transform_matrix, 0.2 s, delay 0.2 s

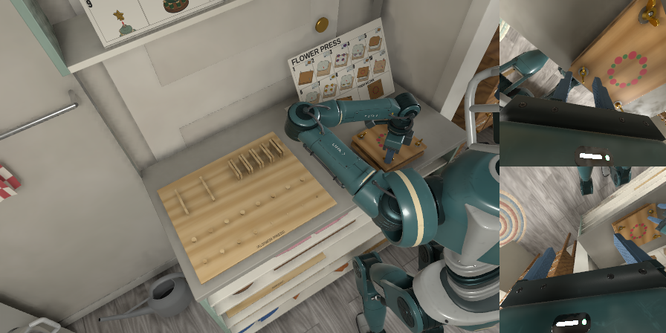R 287 -205 322, 0 0 -100, 0 100 0, 110. L 329 82 90, 0 -1 -100, 79 -62 0, 39. Base. Camera -301 538 980, 62 0 -79, -15 -98 -12
right matrix: -1.000 0.000 0.000 0.287 0.000 1.000 0.000 -0.205 0.000 0.000 -1.000 0.322; gripper: 0.110
left matrix: 0.617 0.787 -0.005 0.329 0.787 -0.617 -0.005 0.082 -0.007 0.000 -1.000 0.090; gripper: 0.039
base: 0.000 0.000 0.000

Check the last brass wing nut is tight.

right matrix: -1.000 0.001 0.000 0.286 0.001 1.000 0.000 -0.205 0.000 0.000 -1.000 0.321
left matrix: 0.618 0.786 -0.010 0.276 0.787 -0.618 0.000 0.069 -0.007 -0.008 -1.000 0.154; gripper: 0.092
